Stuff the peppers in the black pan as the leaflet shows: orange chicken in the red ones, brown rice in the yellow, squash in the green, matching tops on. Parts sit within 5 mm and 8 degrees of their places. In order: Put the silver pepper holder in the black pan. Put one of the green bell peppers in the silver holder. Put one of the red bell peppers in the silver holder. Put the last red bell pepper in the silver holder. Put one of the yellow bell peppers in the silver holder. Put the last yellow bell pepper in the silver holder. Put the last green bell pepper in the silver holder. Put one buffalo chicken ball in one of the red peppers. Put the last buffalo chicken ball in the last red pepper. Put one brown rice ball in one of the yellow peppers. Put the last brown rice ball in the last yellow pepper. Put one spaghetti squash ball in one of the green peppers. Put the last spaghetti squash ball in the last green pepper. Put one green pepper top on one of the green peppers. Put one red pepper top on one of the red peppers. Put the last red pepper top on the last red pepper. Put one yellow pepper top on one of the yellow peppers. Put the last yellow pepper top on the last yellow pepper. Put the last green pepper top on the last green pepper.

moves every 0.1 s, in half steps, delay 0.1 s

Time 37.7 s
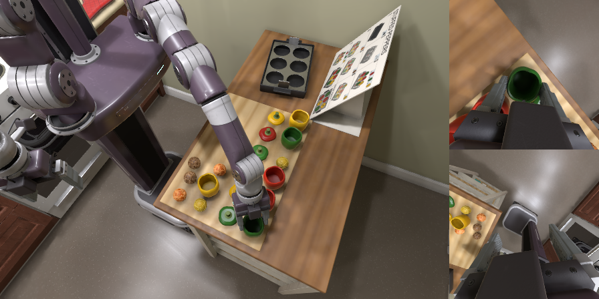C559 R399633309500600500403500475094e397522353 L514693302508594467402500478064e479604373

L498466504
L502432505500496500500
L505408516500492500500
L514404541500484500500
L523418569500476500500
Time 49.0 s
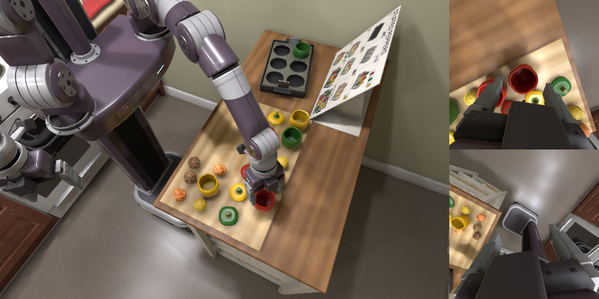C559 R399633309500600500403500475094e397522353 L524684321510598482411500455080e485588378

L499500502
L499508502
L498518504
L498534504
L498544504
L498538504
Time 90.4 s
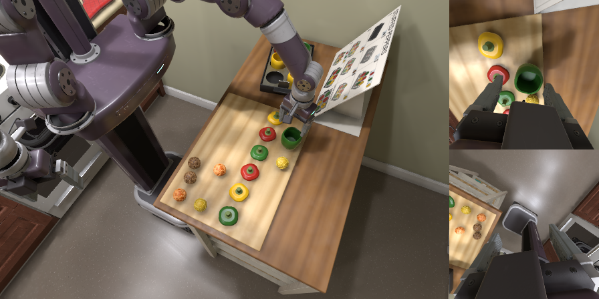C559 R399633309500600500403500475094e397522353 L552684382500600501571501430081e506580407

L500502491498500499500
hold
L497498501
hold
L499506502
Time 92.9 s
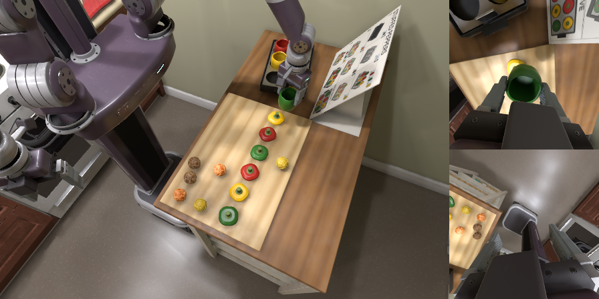C559 R399633309500600500403500475094e397522353 L550673410501600499566498425065e505564421

L487496615502506501500
L487500613502508501500
L487504613502508501500
L490508612502506501500
L488516612502506501500
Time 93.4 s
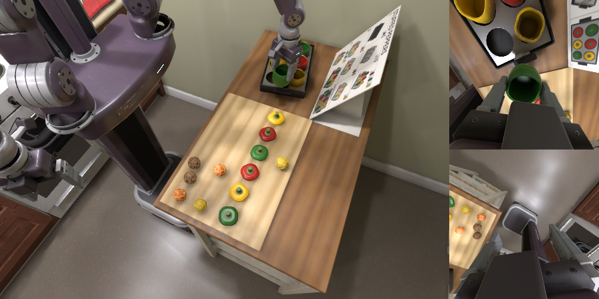C559 R399633310500600500403500475094e397522353 L547673439501600499561499421065e506560439

L489530603500506500500
L490540587501506498500
L492540557503504499500
L496532525
L496518507
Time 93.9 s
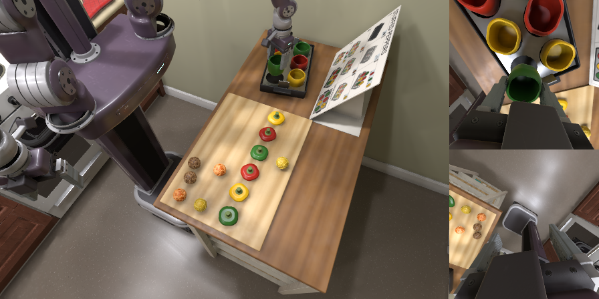C559 R399633310500600500403500475094e397522353 L546682460500600499558499418065e507566453

hold
hold
hold
L499512497
L500530496500502500500
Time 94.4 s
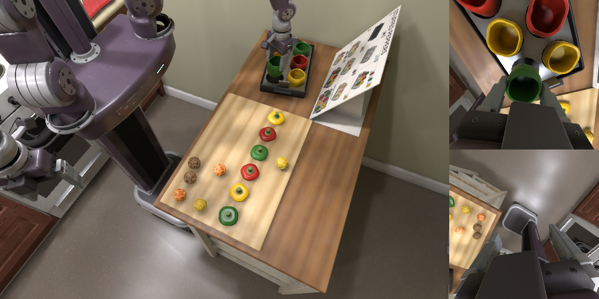C559 R399633310500600500403500475094e397522353 L545683460501600500558499418065e508568454

L499546497
L498552499
L498542499
L498526499
hold
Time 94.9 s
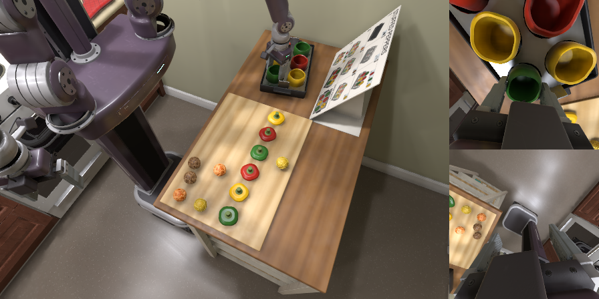C559 R399633310500600500403500475094e397522353 L546695460500600499557500418065e511577454

L497500501
hold
hold
L498500499500500500510
hold
hold
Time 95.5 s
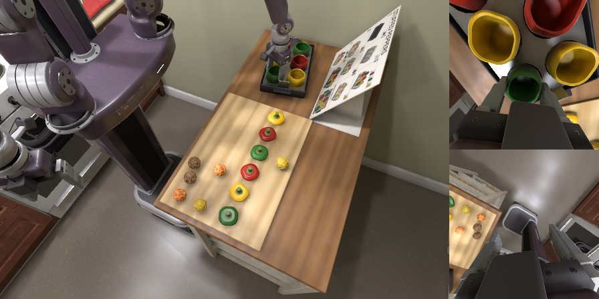C559 R399633310500600500403500475094e397522353 L546696460500600499557499418073e511578454

hold
L497496501
L497484501
L495470497
L485458476
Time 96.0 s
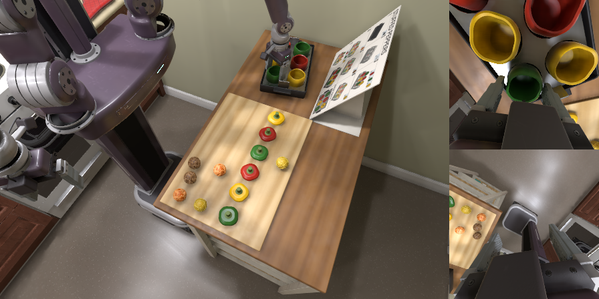C559 R399633310500600500403500475094e397522353 L546694460501600499557499418075e511578454

L470454450500502500500
L458460426500506500500
L450472410500508500500
L447484404501510498500
L445490403501510498480
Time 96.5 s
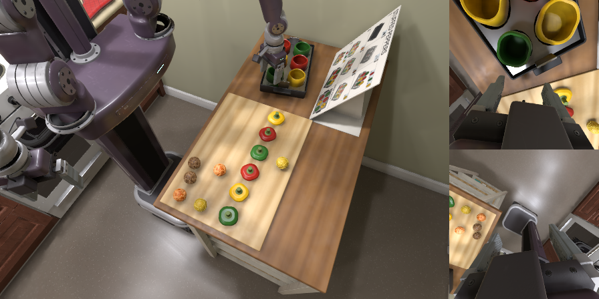C559 R399633310500600500403500475094e397522353 L537685444501600500554499416075e507566445

L445494403500512500500
L445494403500512500500
L443496402500510500500
L446498401498510499500
L446498401498512499500
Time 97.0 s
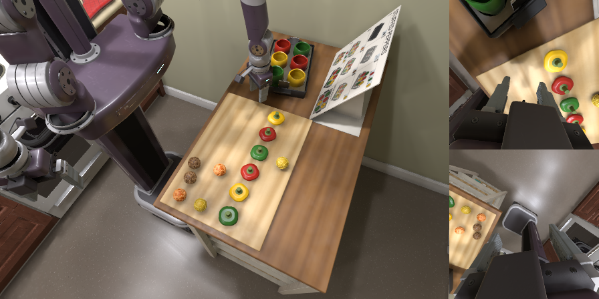C559 R399633310500600500403500475094e397522353 L523684418503600501545500411055e500561426

L445498403498512499500
L445500403500510500500
L445500403501510498500
L445500403499512497500
L443502402498512499500
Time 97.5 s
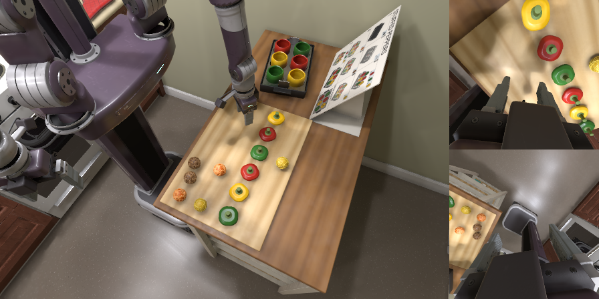C559 R399633309500600500403500475094e397522353 L510684393505600502536500407055e490561407

L445504403498510499500
L445506403498510499500
L445506403498510499500
L445508403500510500500
L448512409500510500500
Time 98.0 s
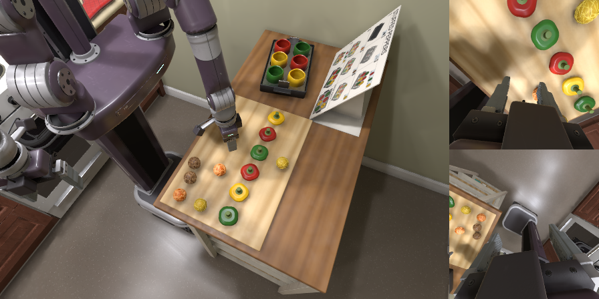C559 R399633309500600500403500475094e397522353 L496685368507600502527500404055e477564391

L453518418497508501500
L467520442497506501500
L482520466
L493512487
hold
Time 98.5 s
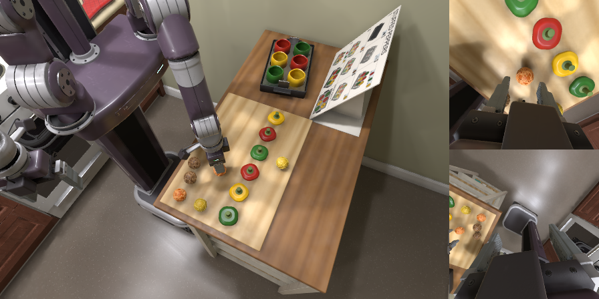C559 R399633309500600500403500475094e397522353 L488690352507600502522501402055e469571381

L499500502
hold
hold
L499498502
hold
L501498503
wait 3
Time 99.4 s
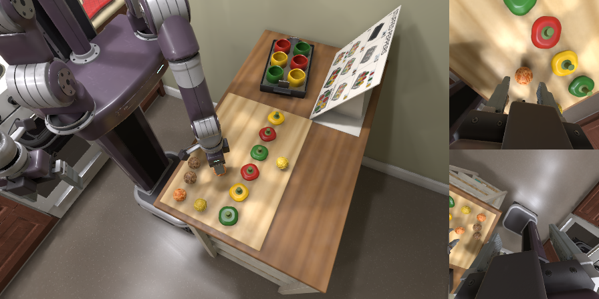C559 R399633309500600500403500475094e397522353 L488690352507600502522500402055e469572381

L498506504
L498518504
L498532504
L499538502
L498534504
L499524502498500499480
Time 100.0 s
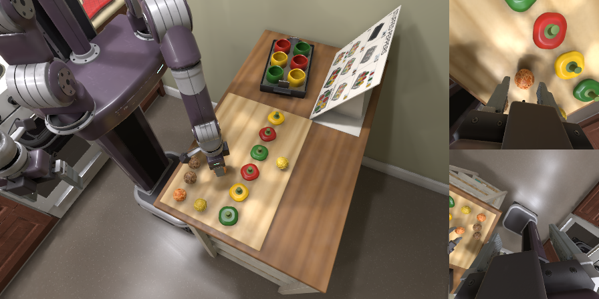C559 R399633309500600500403500475094e397522353 L487696352507600502522500402055e470577379

L499512502
hold
hold
L501500503
L501500503500500500495
hold
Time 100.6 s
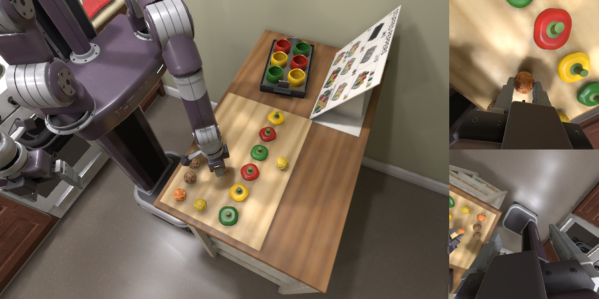C559 R399633309500600500403500475094e397522353 L487699352507600501522500402038e470580379

hold
hold
L501486503
L503468506
L514444521
L526428541
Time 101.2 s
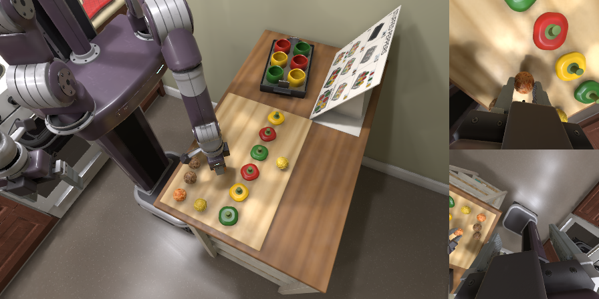C559 R399633309500600500403500475094e397522353 L488695352507600501522500402038e470577379

L542430565
L554444581
L561460589
L564470593
L565476595
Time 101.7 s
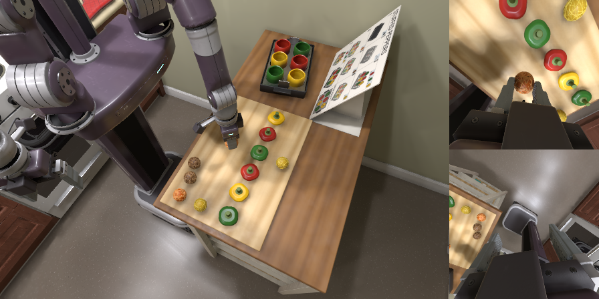C559 R399633309500600500403500475094e397522353 L500681370507600500522499402038e477562392

L567482596
L567486596
L567490596
L566494598
L566496598
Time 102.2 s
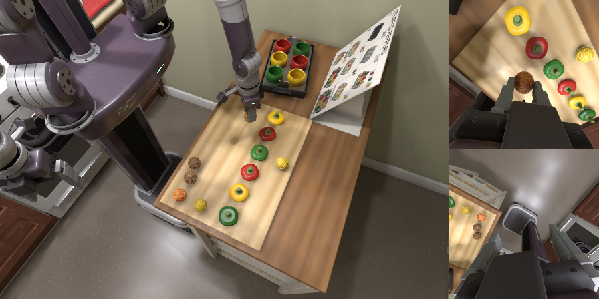C559 R399633309500600500403500475094e397522353 L517677395507600501522499402038e488557408

L567496596
L568496597
L567498599
L566500598
L565500595
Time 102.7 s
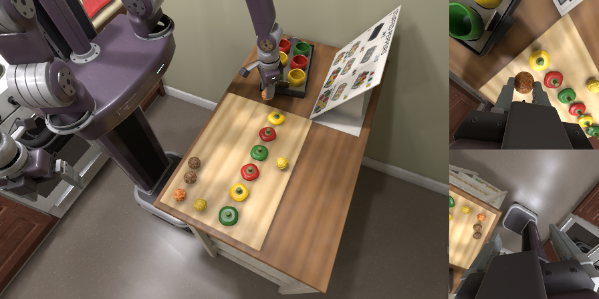C559 R399633310500600500403500475094e397522353 L534677419507600501522499402038e499558425

L567498596
L567498596
L564500597
L566500598
L567500596
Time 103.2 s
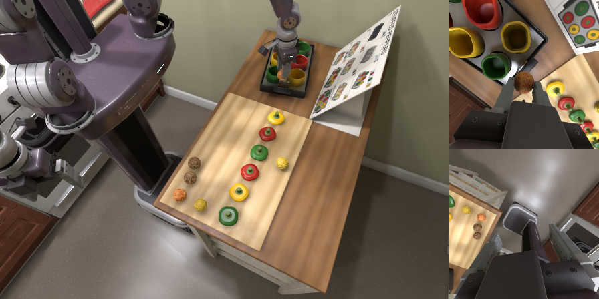C559 R399633310500600500403500475094e397522353 L551677444507600501522500402038e506563441

L567502596
L565504595501500498500
L562504592
L555506584
L541508563
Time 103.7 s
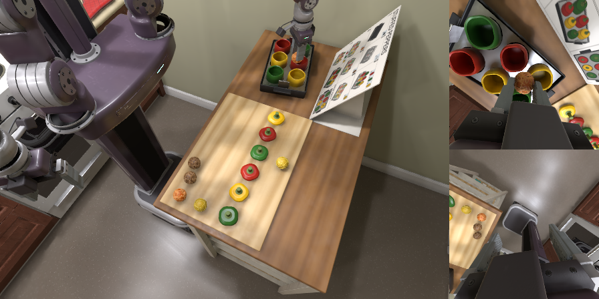C559 R399633310500600500403500475094e397522353 L568678468506600501522500402038e512575455

L527508539
L511504517
L502500505
hold
hold
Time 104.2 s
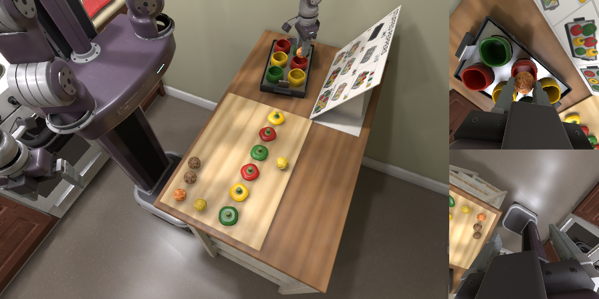C559 R399633310500600500403500475094e397522353 L573680475507600502522500402038e514583460

hold
hold
hold
L496498498
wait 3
L498508499
L498522499
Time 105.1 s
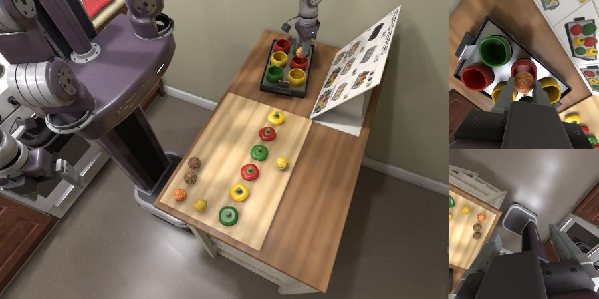C559 R399633310500600500403500475094e397522353 L573680475507600502522500402038e514583460

L496538498
L498544499
L498536499
L498520499
L498506499
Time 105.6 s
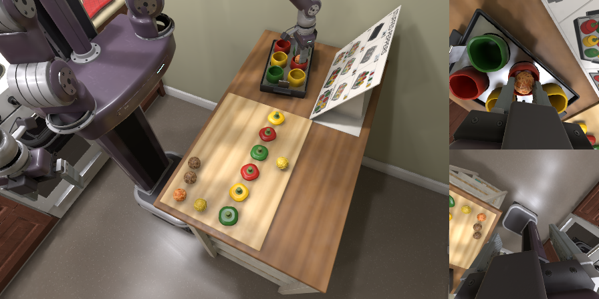C559 R399633310500600500403500475094e397522353 L573690475507600502522500402038e515591461

hold
hold
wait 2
L497498501500500500510
L497498501500500500509
hold
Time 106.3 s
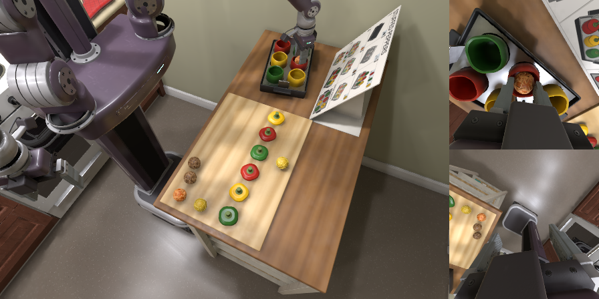C559 R399633310500600500403500475094e397522353 L573691475507600502522500402048e516592461

hold
L496490495
L493478492
L481468476
L459466453
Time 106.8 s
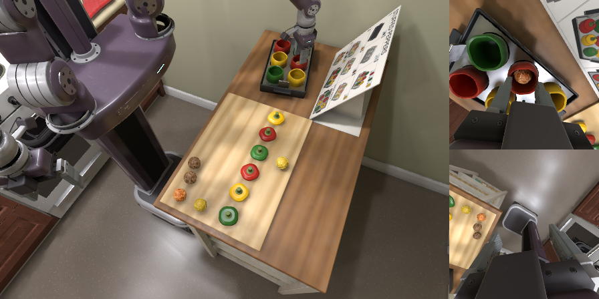C559 R399633310500600500403500475094e397522353 L573688474507600502522500402047e515589460

L442466431
L430472418
L424480412499502502500
L424486412
L424488412499502502508
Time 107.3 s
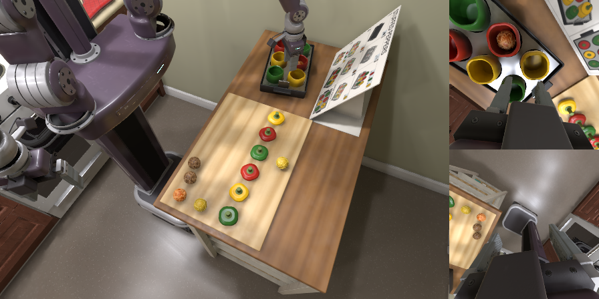C559 R399633310500600500403500475094e397522353 L557682455508600502522500402047e511572451

L424490412499502502500
L424492412
L424494412499502502500
Re500502500 L424496412499502502500e478474439
L425496411499504502500
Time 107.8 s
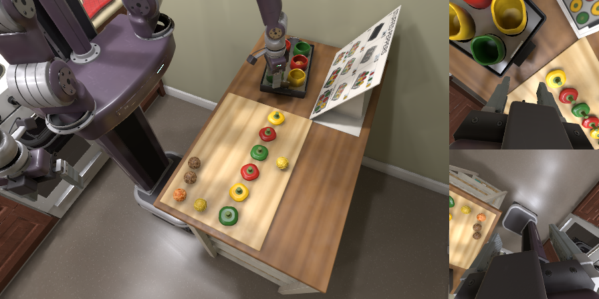C559 R399633310500600500403500475094e397522353 L538680432508600502520500402055e503561436

L425498411
L424498412
L422498411499502502500
L424500412
L422500411499502502500
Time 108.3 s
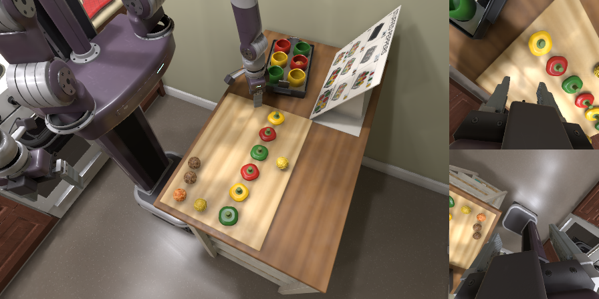C559 R399633310500600500403500475094e397522353 L520679409507600502518501402055e495557420

L424500412
L424500412497502501500
L424502412
L423502414499504502500
L423502414
